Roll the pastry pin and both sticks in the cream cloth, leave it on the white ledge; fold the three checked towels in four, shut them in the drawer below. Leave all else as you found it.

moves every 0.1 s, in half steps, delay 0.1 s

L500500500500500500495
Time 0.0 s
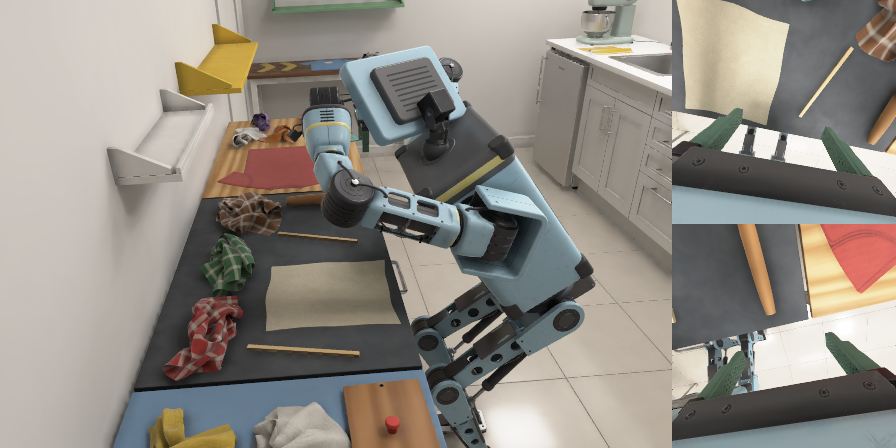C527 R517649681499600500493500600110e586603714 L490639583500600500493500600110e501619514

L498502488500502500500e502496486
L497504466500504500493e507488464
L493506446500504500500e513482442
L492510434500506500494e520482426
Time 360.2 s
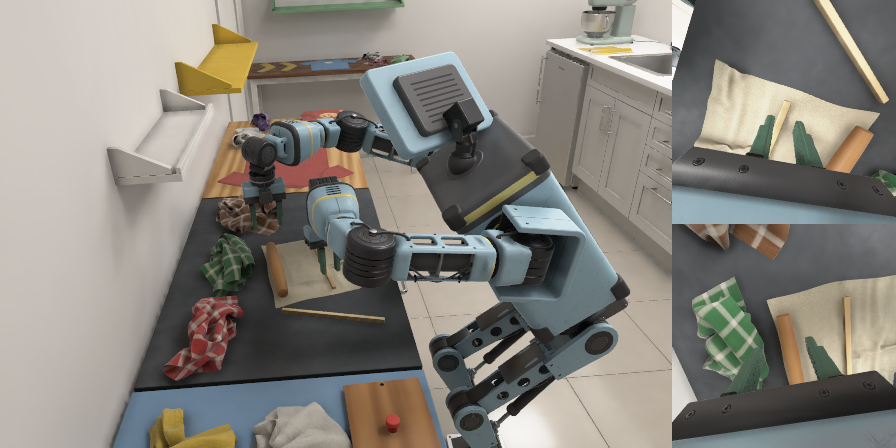C527 R446672584500600500597500525058e505622634 L490685547502600494410499456027e512633475

R507508470 L503490452504468502503
R507510466 L505492450504470502500
R507510466 L505494450504470502500
R507508468 L503496452504468502500
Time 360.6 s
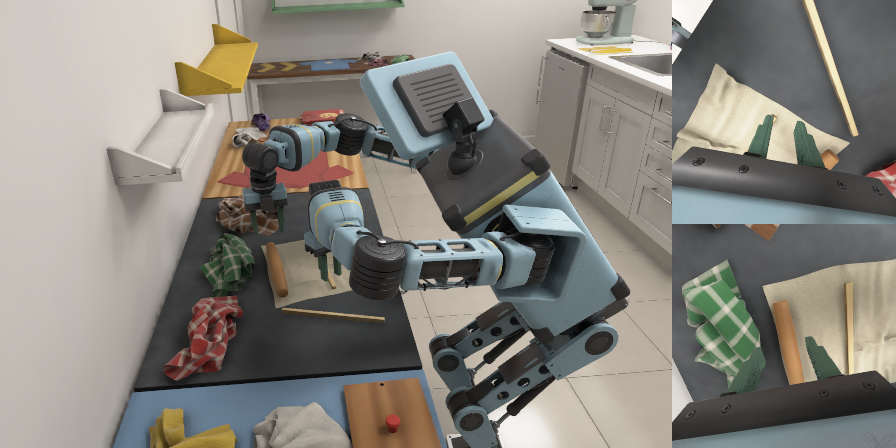C527 R448674578500600500597500525058e504623629 L491683536501600497423499436030e516633463

R507510472 L501498456504468502500
R507512472 L503502458502468502500e521494461
R507516470 L503506460500468500500
R507518470 L503510458500468498500
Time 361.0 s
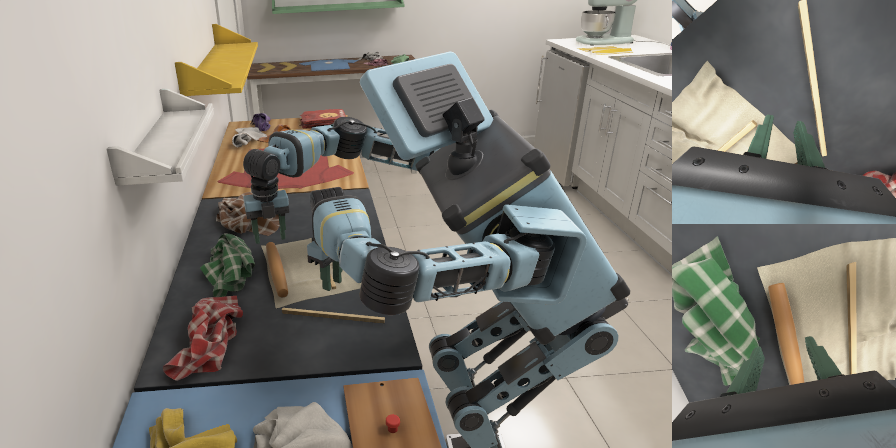C527 R449676571500600500597500525058e503624625 L491683527500600500442500419030e520632453

R507520470 L503512458500468500500
R507520472e498502480 L503512462500468500500
R507518474 L503512466500468500500
R504514480 L503510474500468500500
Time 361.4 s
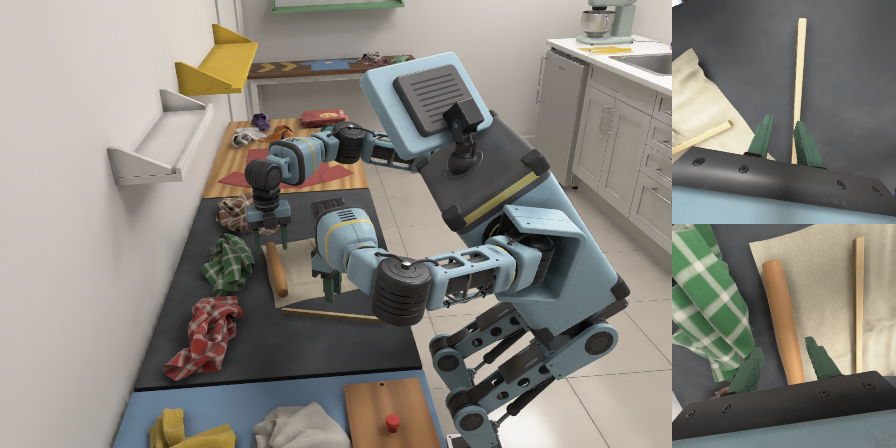C527 R451681565500600500597500525058e502625621 L492685518500600500464500407030e525634446

R504510484 L502508482500470500500
R502506492 L500504490498482500500
L500502496
hold
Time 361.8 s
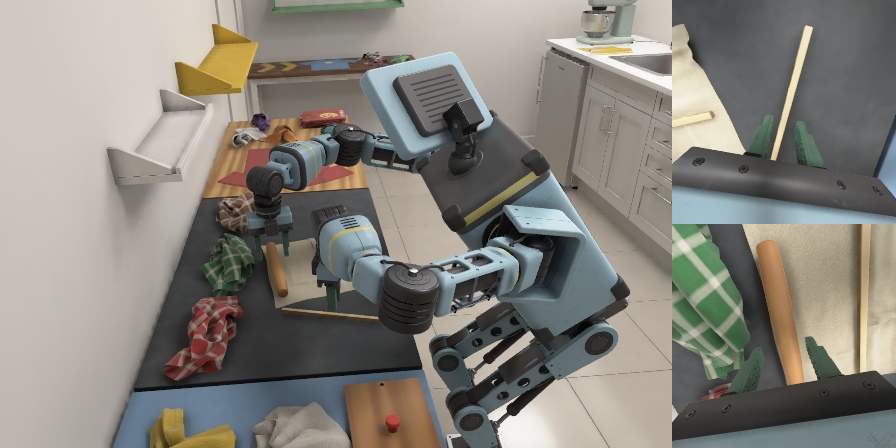C527 R452682562500600500597500525058e502626619 L492687514500600500481500402030e526634445

hold
R502512500502500500497 L500510500
R504524500502502502495 L498520498502500500500
R504530500500504502500 L498524498
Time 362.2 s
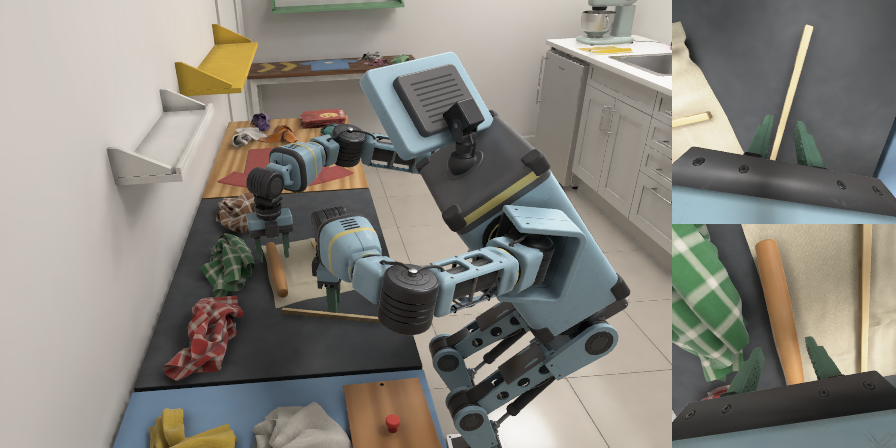C527 R452685562500600501597500524053e502627620 L492689514500600500480500402030e526635444

R502526502 L500522498500500500497
R502524500 L500520500500500500497
R500522500500500500497 L500518500500500500497
R500518500 L500514500
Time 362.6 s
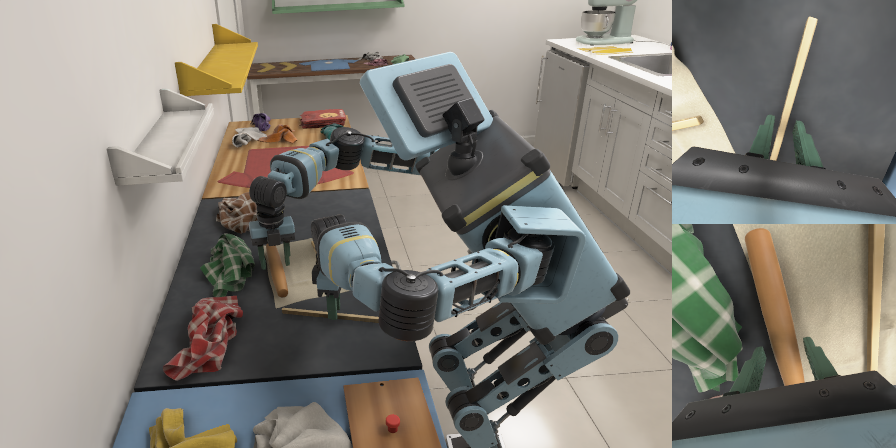C527 R453690562500600500597500523050e501630621 L492693514500600500480500402026e526638444

R500512500 L500510500
R500506500
hold
hold
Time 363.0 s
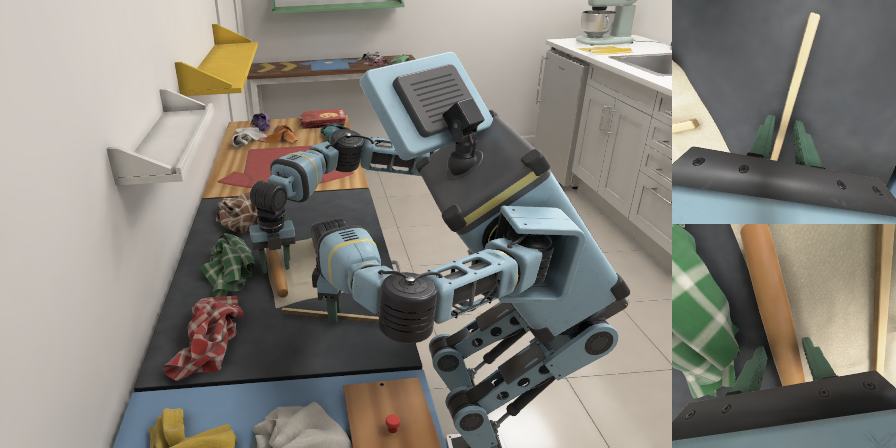C527 R453692562499600500597501523050e501631621 L492695514500600500480500402026e526639444

R500500500500500500495 L500500500500500500495
hold
R500500500500500500495 L500500500500500500495
R500500500500500500495
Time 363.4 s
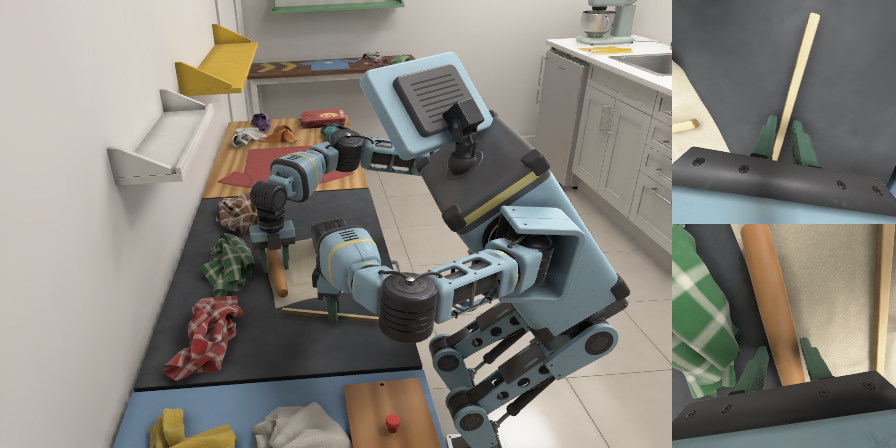C527 R452692562499600500597501523044e501631621 L492695514500600500480500402016e526639444

L500500500500500500495
R500500500500500500495
L500500500500500500497
R500500500500500500495
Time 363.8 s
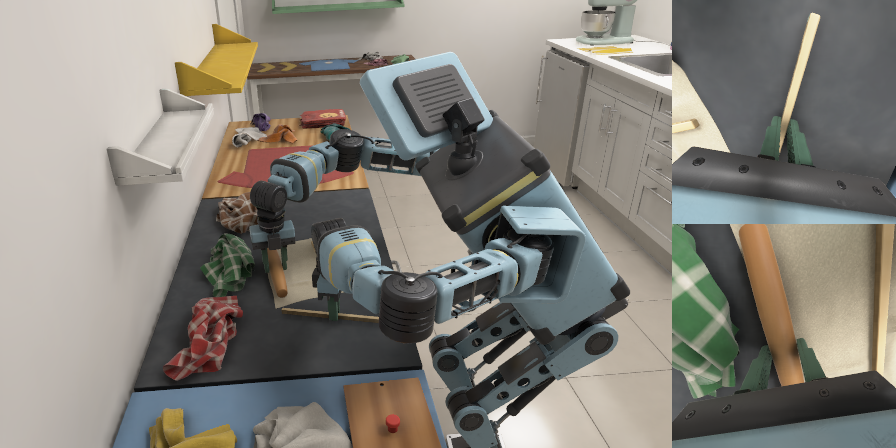C527 R453692562499600500597500523036e501631621 L492695514500600500480500402009e526639444

hold
R500500500500500500495 L500500500500500500497
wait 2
R500490500 L500492500
R502482500 L500482500e502482500
R504480500 L500478498500502500500e502484500
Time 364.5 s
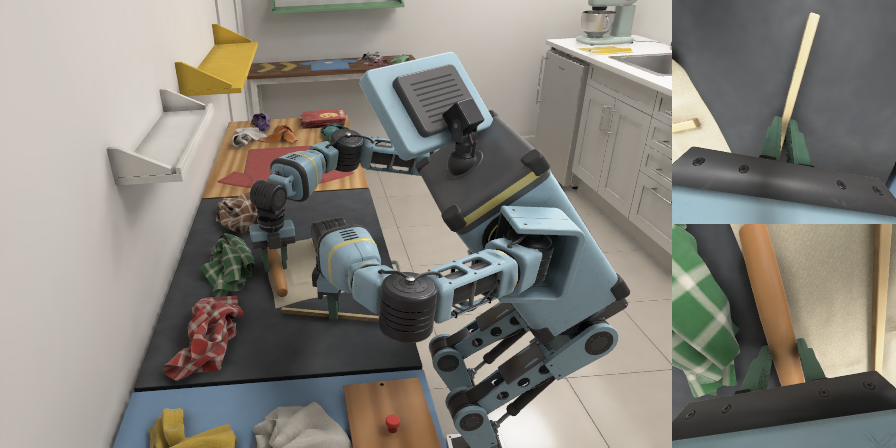C527 R453690562499600500597500523036e501630621 L491693514500600500480500402009e526637444

R510484502 L500478498500506500500e502488500
R522488507 L502480498500508500500
R536492511500498498500e505480528 L504480498500512500500
R548496515 L508482496500512500500
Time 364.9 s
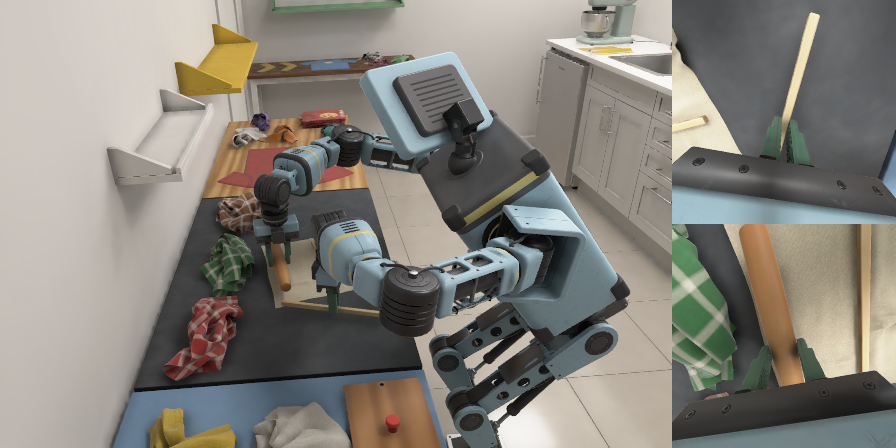C527 R458688563500600500597500524036e502627625 L492688514500600500474500403009e527635444

R554496517 L508484496500512500500
R552498515 L508484496500514500500
R546498513 L510486498500514500500
R538502511500498498500 L510488500500520500500
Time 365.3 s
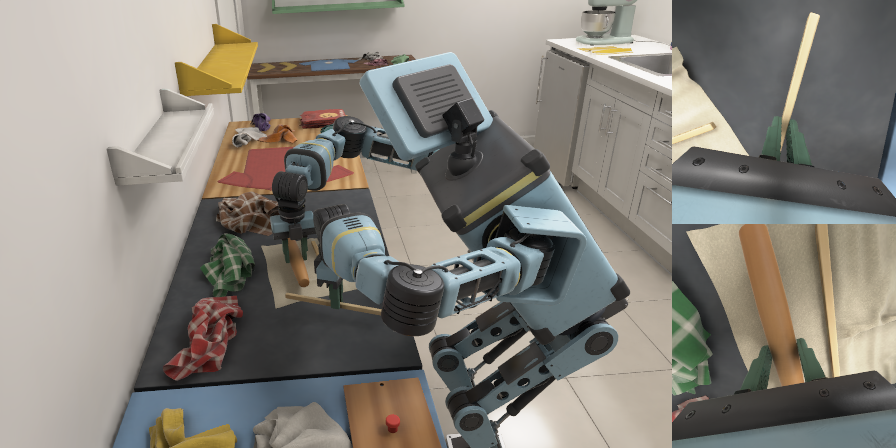C527 R469688567500600500597500524036e504624634 L494685513500600500464500407009e528633442

R532506509 L510488500500526498500
R524508509500500500500 L510488500500528498500
R520510506 L510490502500530500500
R514510504 L508492502500530500500
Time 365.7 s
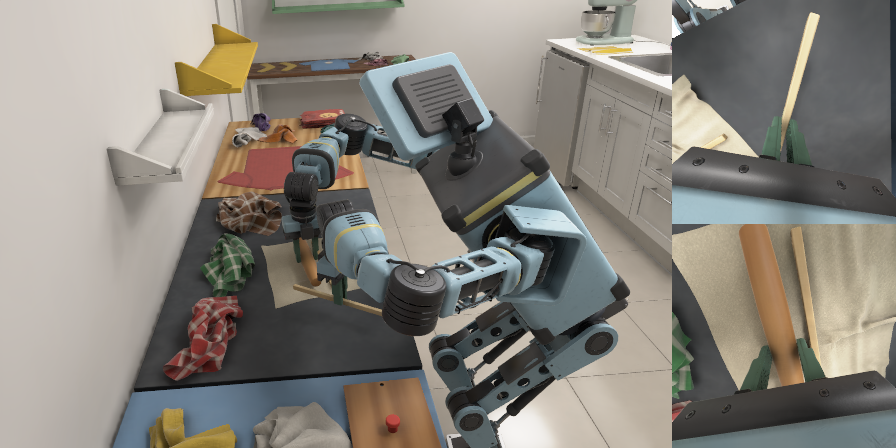C527 R475689568500600500597500525036e505624638 L496682513501600500445500416009e528633442

R508510500 L508496500500530500500
R502510500 L508496500500532500500
R502508500e500498498 L506496500500530500500
Re500494496 L502498500500518500500
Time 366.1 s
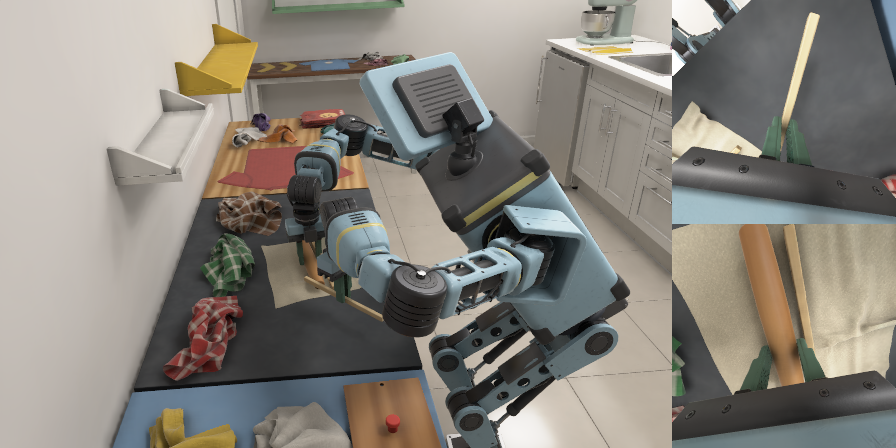C527 R476692569500600500597499524036e505625638 L498681513501600500427500432009e528634442

hold
hold
hold
hold
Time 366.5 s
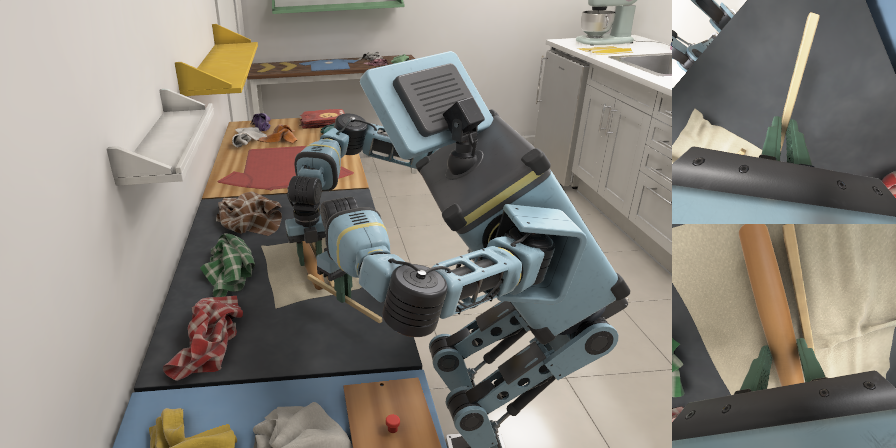C527 R476692569500600500597499525036e505625638 L498682513501600500425500433009e528633442

R502500500
R504502500
hold
hold
hold
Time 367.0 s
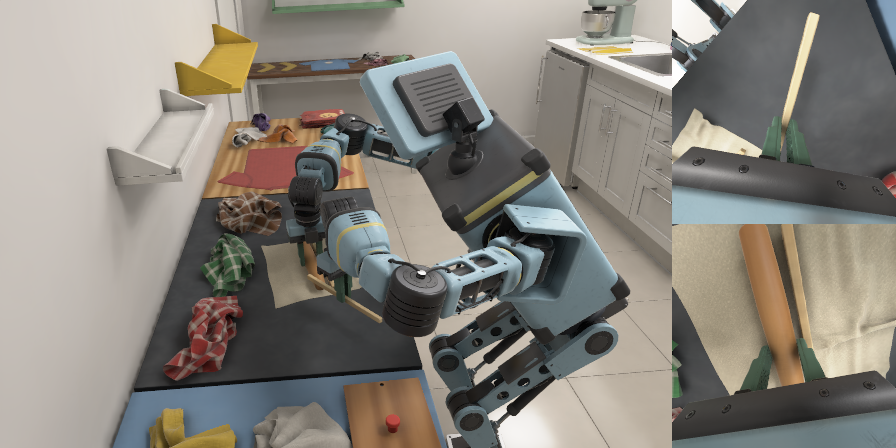C527 R476692569500600500597500525036e505625638 L498681513501600500425500433009e528633442

R500502500500500500510
hold
hold
hold
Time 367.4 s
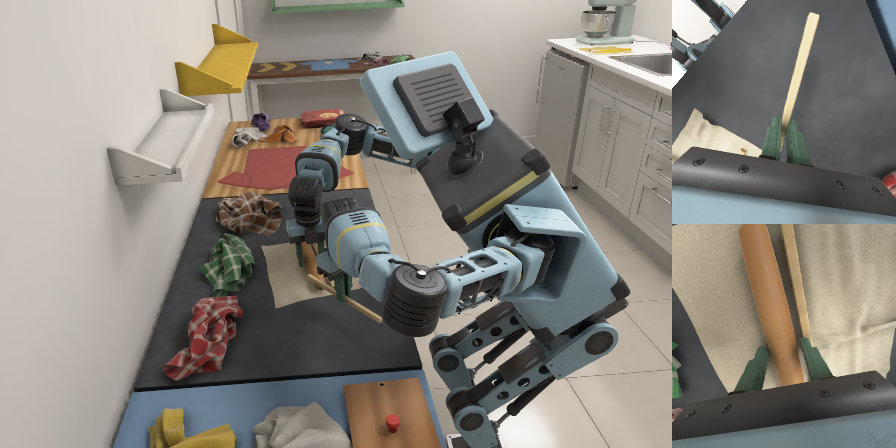C527 R476692569500600500597500525046e505625638 L498681513501600500425500433009e528633442

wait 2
R500484500
R500468500500500500503
R500460500
R500458502500498500500
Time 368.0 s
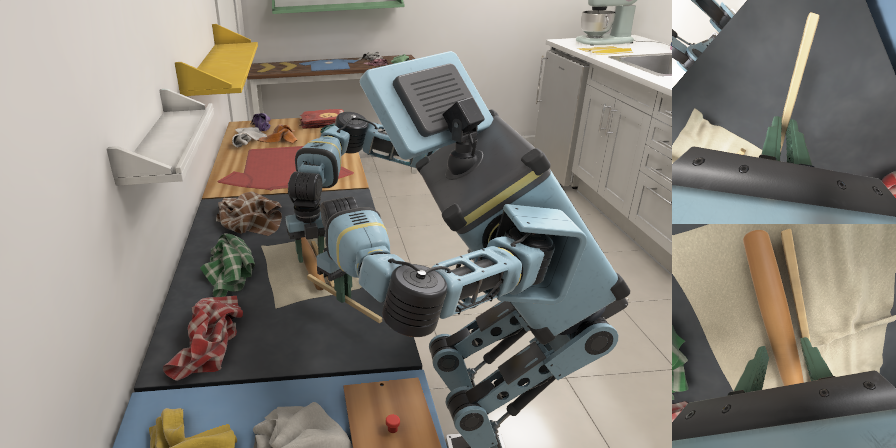C527 R476687569500600500597500525049e505622639 L498681513501600500425500433009e528633442

R500464512500486500500 L500500506500506500500
R501472526500474498496 L500500512500512500500
R501474546500468498500 L497500522500514500500
R502474562500466500500e521492555 L495500530500516500500
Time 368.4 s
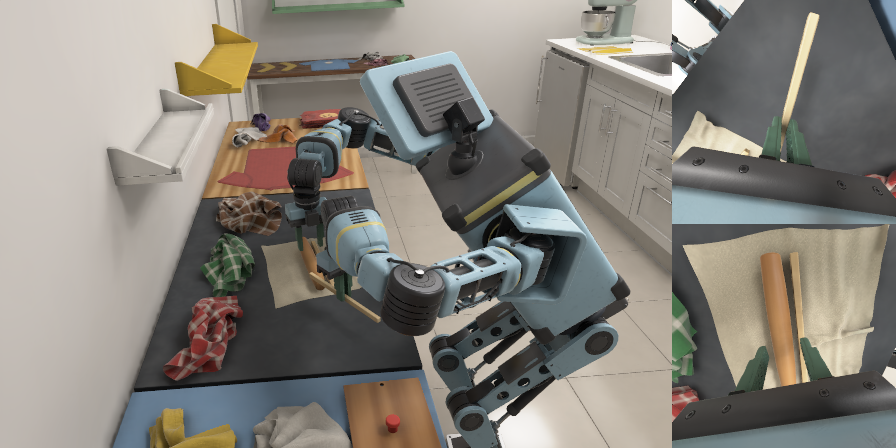C527 R477680574500600500591499541045e507621644 L498682516501600500421500439009e527633444

R502476576500468500500e526494565 L493500536500516500500e477494527
R504480584500468498496e530500571 L493500542500514502500e475492533
R504482588500468498500e534502571 L493500548500514502500e477494537
R506486584500468498500 L491500550502516500500
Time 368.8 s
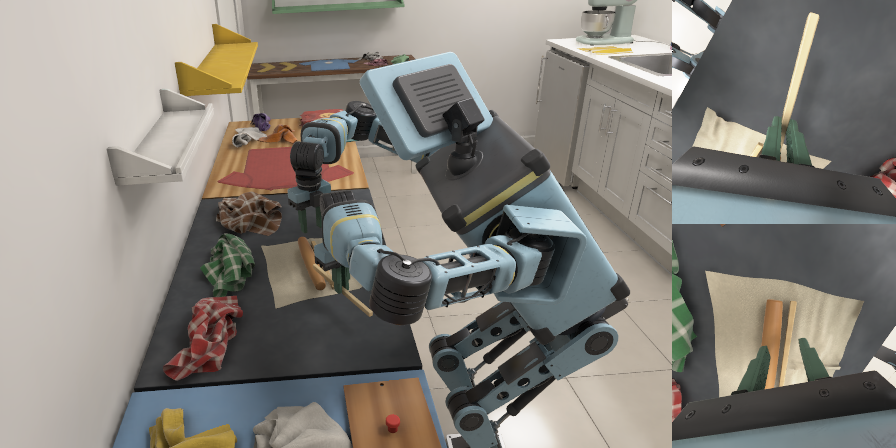C527 R477675592500600500578500562041e514620659 L496682525500600500414500449009e522632451

R506492576500468498500 L491500550502514500500
R506494566500468498500 L491500552500514500500
R509498558502468498500 L491502558500512500500
R509500554502470500497 L490502566500510500500
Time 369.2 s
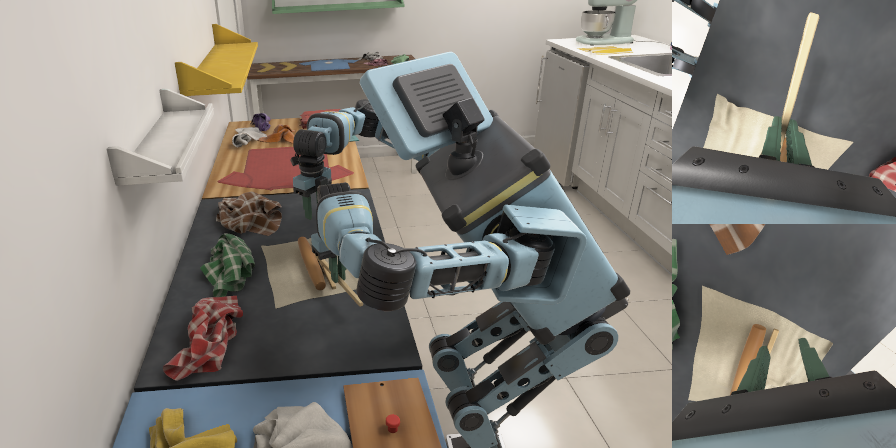C527 R479673608500600500560500580041e521623671 L494682537500600500409500458009e516632462

R509502552500470500500 L488504576500510502500
R509500552500470498500 L488506584500512502500
R511500550500470498500e529504531 L488508586500510500500
R511500546500470498497 L486510584502510500500
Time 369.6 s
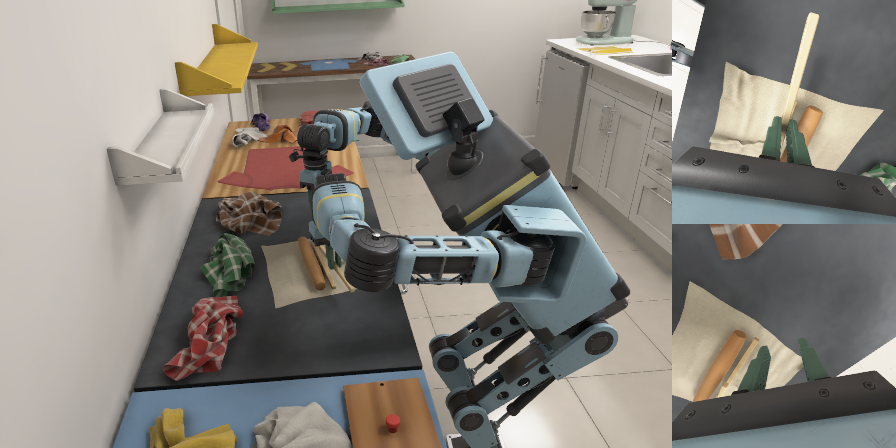C527 R481674619500600500540500592038e528626679 L492683555500600500406500465009e511633479

R511500540500468500500 L486512578502510500500
R511500536500468500500 L488512568500510500500
R511500530500470498500 L491512552500510502500
R511500524500472498500 L493514536500510502500
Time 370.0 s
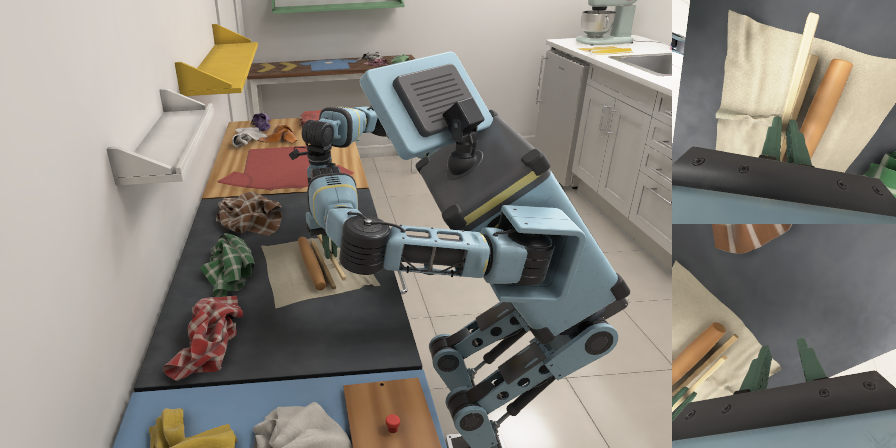C527 R484674627500600500517500599037e533628685 L489686570500600500404500473009e509635494

R512502518502474500497 L493522522
R512504516502478500500 L494528514
R510506512500480500500 L496530508
R508506508500480500500 L498526506
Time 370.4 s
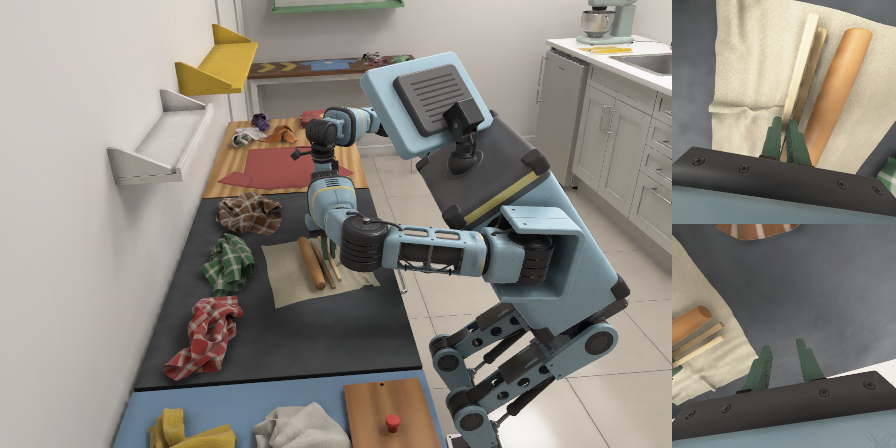C527 R486674631500600500497500600034e537630687 L488692573500600500403500475009e509638498

R504504504500488500500 L500516502
L500504500
hold
hold
L498504500
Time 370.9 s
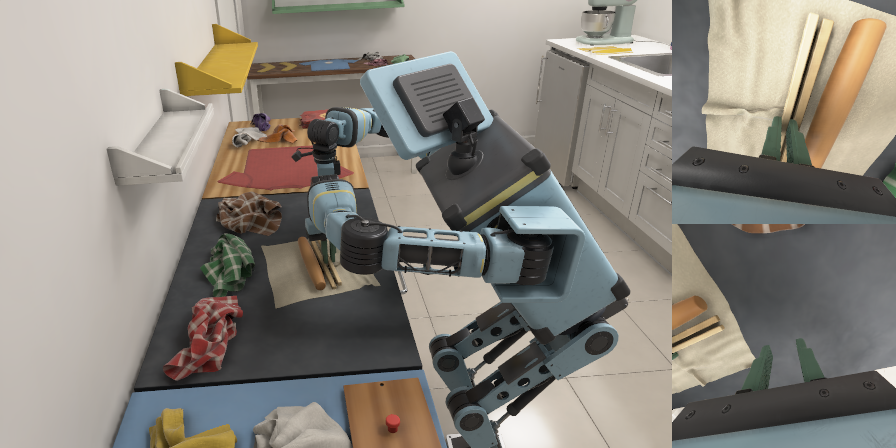C527 R487675631500600500493500600034e537630688 L488693574500600500403500475009e509639499

L498506500
L498510500
L500500500
hold
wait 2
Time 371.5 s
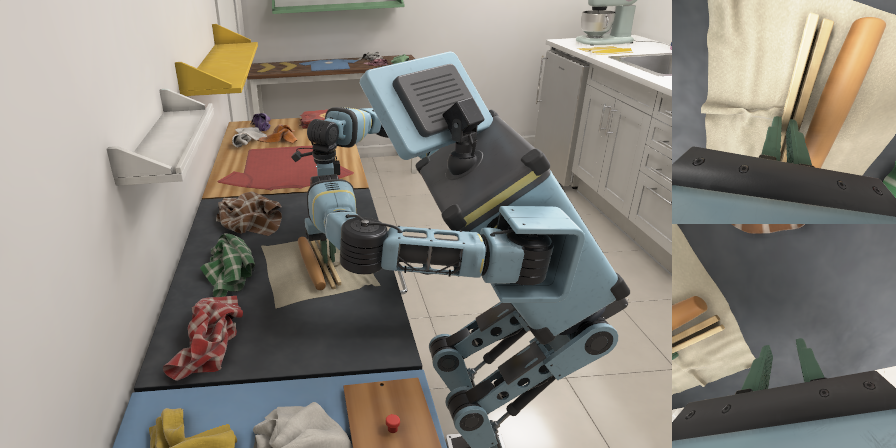C527 R486675631500600500493500600034e537630688 L488693574500600500403500475009e509639499

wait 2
L496500498
L492500496
hold
L498498500
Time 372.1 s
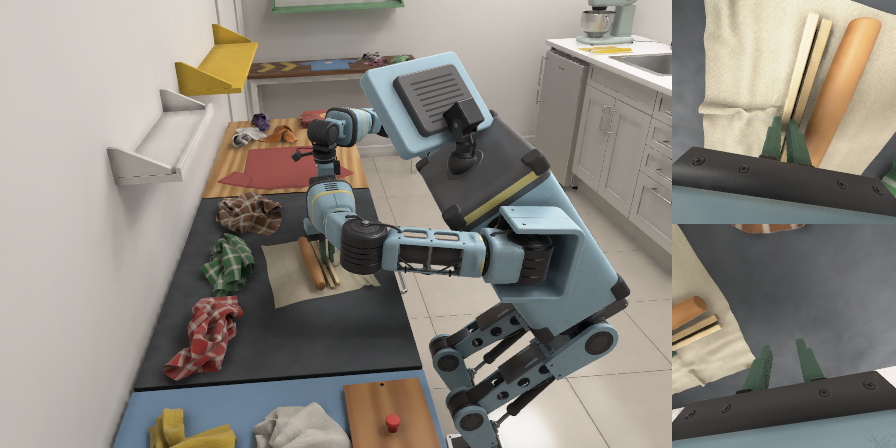C527 R486675631500600500493500600034e537630688 L487693573500600500403500475009e509639498

hold
hold
L500500500500500500509
hold
hold
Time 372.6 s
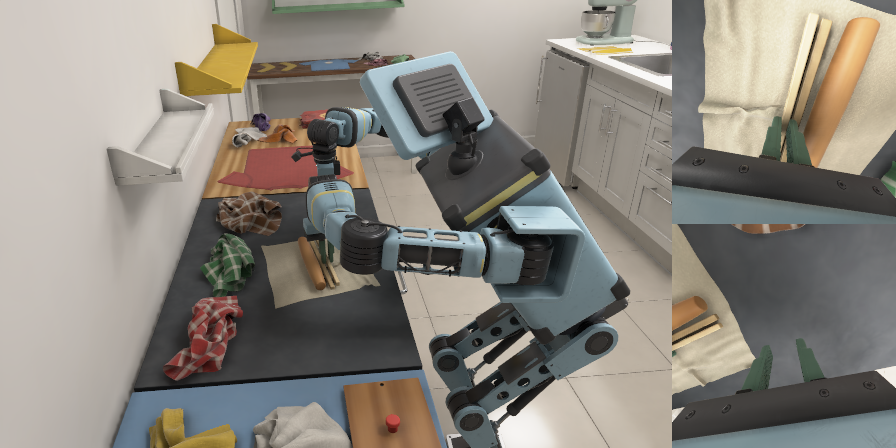C527 R486675631500600500493500600034e537630688 L487693573500600500403500475017e509639499

hold
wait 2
L500486500
L500470500500500500503
L500466500
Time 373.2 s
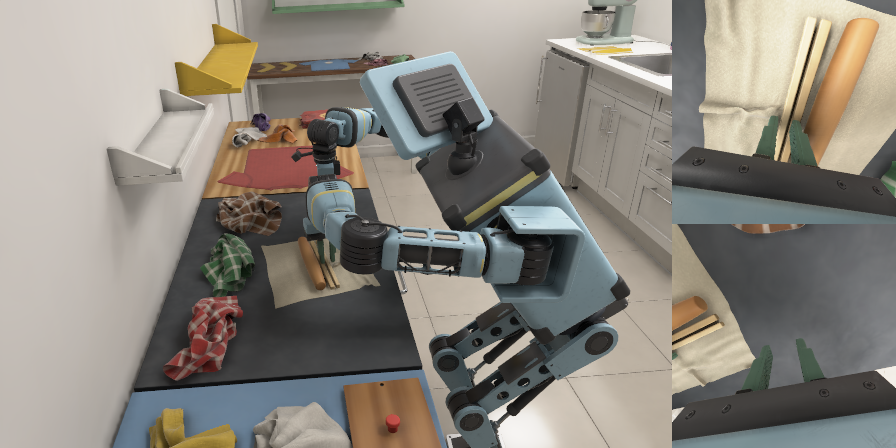C527 R486675631500600500493500600034e537630688 L487691573500600500403500475018e509637499

L500468500500502498500
R502502496500498500500 L504478494500514498500
R504502490500496500500 L510486486500528500500
R508504484500494500500 L521490475500534500500
